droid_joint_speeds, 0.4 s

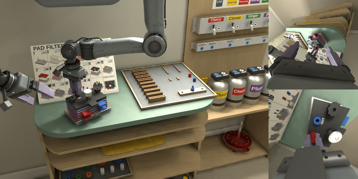R joints -2 10 -78 100 -5 -89 118, 102 79 118, 0 0 -100, -57 -82 0, 17. L joints -51 63 -90 117 57 11 30, -139 175 244, 41 -54 -73, 35 84 -43, 94. Torso joints 737. Base. Camera -954 -77 735, 85 -9 -51, -12 -99 -1

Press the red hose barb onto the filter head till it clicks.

[0.00, 0.00, 0.00, -0.02, 0.00, 0.02, 0.00, 0.68, 0.00, 0.00, 0.00, 0.00, 0.00, 0.00, 0.00, 0.00, 0.001, 0.000, 0.000, 0.000]
